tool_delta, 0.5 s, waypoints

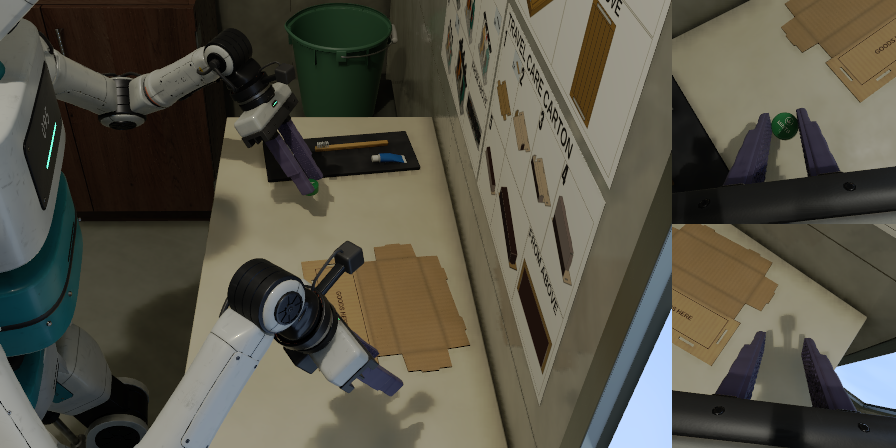R 64 743 583, 49 82 29, 51 0 -86, 45. L -36 773 1017, 50 84 -19, -34 -1 -94, 31. Base. Camera 853, 1 65 76, 100 -1 0

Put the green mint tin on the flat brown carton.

R500500500500500500500 L558612542505501492497 B500500500
